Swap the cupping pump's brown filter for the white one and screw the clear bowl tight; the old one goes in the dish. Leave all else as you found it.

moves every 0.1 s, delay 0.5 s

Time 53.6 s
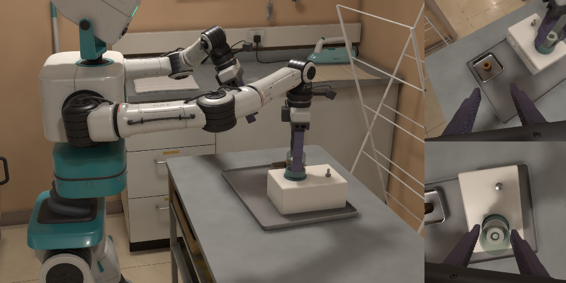C521 R558657615500600500496500400061e503601564 L532639664545589492484500401059e472614730

hold
hold
hold
hold
R500500500501512500500
R500500500501533500500
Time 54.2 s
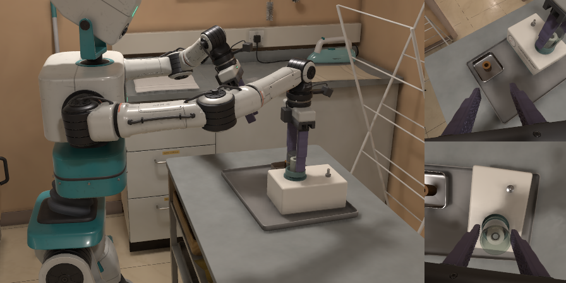C521 R558657615500600500522500402060e503601565 L532639664545589492484500401059e472614730

R500500500500548500500
R500500500500552500500
R500500500500553500500
R500500500500553500500
R500500500500553499500
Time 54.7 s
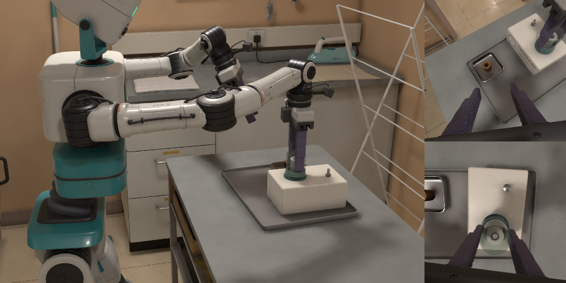C521 R558657615500600500507500400051e503601565 L532639664545589492484500401059e472614730

R500500500500554499500
R500500500500554500500
R500500500500553500500
R500500500500553500500
R500500500500553500500
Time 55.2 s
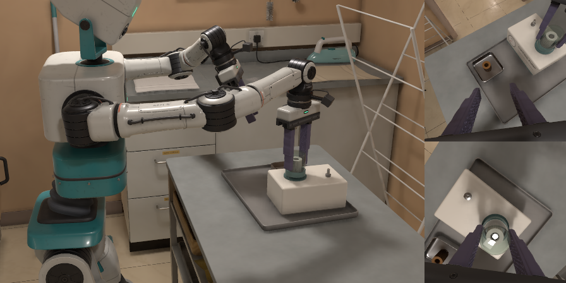C521 R558658615500600500421500439051e503601565 L532639664545589492484500401059e472614730

R500500500499553500500
R500500500499553500500
R500500500500553500500
R500500500499553500500
R500500500499553500500
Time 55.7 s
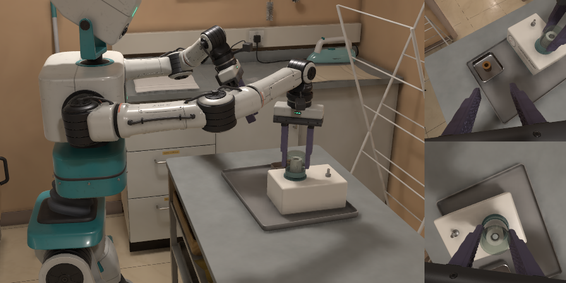C521 R558658615500600500407500536051e503601564 L532639664545589492484500401059e472614730

R500500500500553500500
R500500500500554500500
R500500500500554500500e501504502
R500500500500553500500
R500500500500553500500
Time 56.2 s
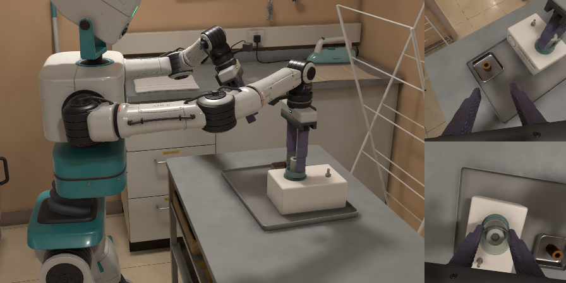C521 R558658615500600500481500598051e503601564 L532639664545589492484500401059e472614730

R500500500500553500500
R500500500500553501500
R500500500500553501500
R500500500500553500500
R500500500500541500500
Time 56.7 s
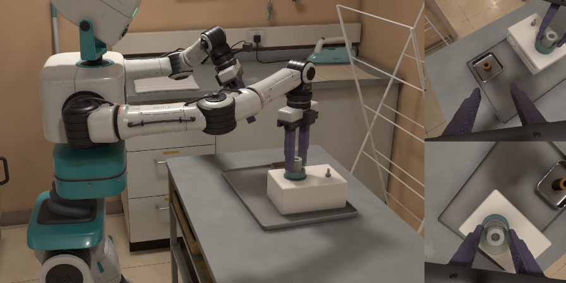C521 R558658615500600500573500568051e503603564 L532639664545589492484500401059e472614729

R500500500500520500500
hold
hold
R500500500500500500510
hold
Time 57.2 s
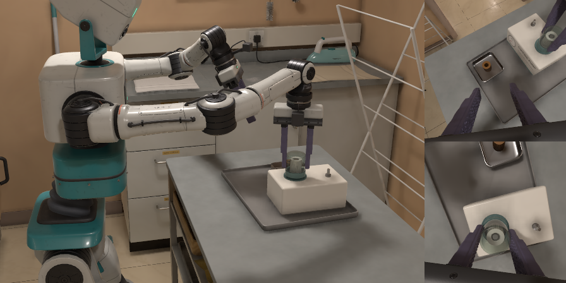C521 R558658615500600500599500484051e503603564 L532639664545589492484500401059e472614729

hold
hold
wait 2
R500500500500496500500
R500500500500477500500
R500500500500457500500
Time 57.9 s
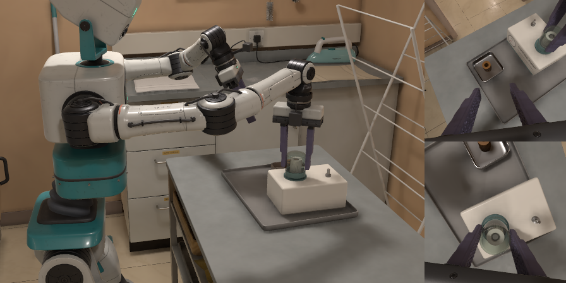C521 R558658615500600500594500467062e503603565 L532639664545589492484500401059e472614729

R500500500500449500500
R500500500500447500500
R500500500500447500500
R500500500500447500500
R500499500500447500500
